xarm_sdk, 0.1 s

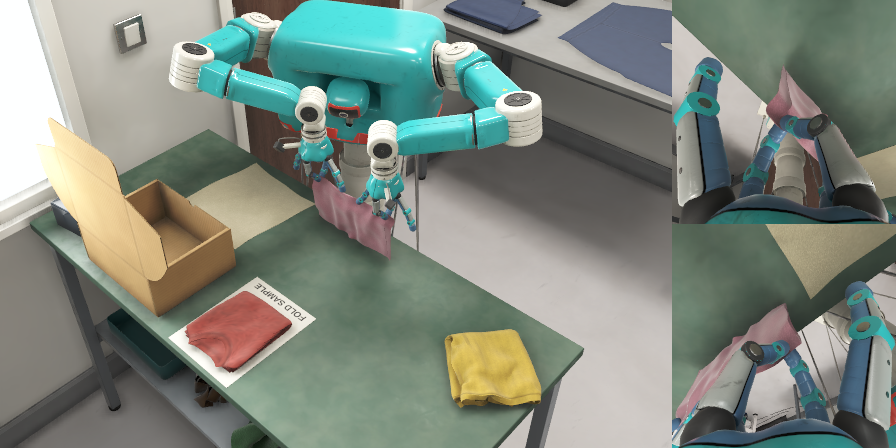R 304 -9 126, -6 2 -100, -93 35 6, 0, tips 0 -2 122, 75 0 122, 0 7 123, -76 0 122. L 392 193 126, -6 3 -100, 94 -35 -6, 0, tips 0 4 121, 75 0 122, 0 -4 122, -81 0 120. Base. Camera 1713 574 1257, -71 -27 -64, -34 94 -3
right.set_servo_cartesian([303.6, -9.5, 126.2, 176.5, 0.1, -110.5])
right.set_gripper_position(0)
right.move_thumb(0.0, -2.1, 121.7)
right.move_index(75.2, 0.0, 121.9)
right.move_middle(0.0, 6.7, 123.2)
right.move_ring(-76.1, 0.0, 121.6)
left.set_servo_cartesian([392.2, 192.6, 125.7, -176.4, -0.5, 69.6])
left.set_gripper_position(0)
left.move_thumb(0.0, 4.1, 121.2)
left.move_index(75.2, 0.0, 121.9)
left.move_middle(0.0, -4.1, 122.1)
left.move_ring(-81.1, 0.0, 120.0)
base.move(0.0, 0.0, 0.0)

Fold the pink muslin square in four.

right.set_servo_cartesian([314.0, -15.1, 111.9, 174.5, -0.1, -110.5])
right.move_thumb(0.0, 25.7, 95.9)
right.move_index(75.0, 0.0, 121.9)
right.move_middle(0.0, -33.7, 78.8)
right.move_ring(-75.5, 0.0, 121.8)
left.set_servo_cartesian([404.2, 188.8, 112.4, -174.8, -0.9, 69.6])
left.move_thumb(0.0, -22.9, 97.1)
left.move_index(75.6, 0.0, 121.6)
left.move_middle(0.0, 33.9, 80.1)
left.move_ring(-85.2, 0.0, 116.9)
base.move(0.1, 0.0, 0.0)
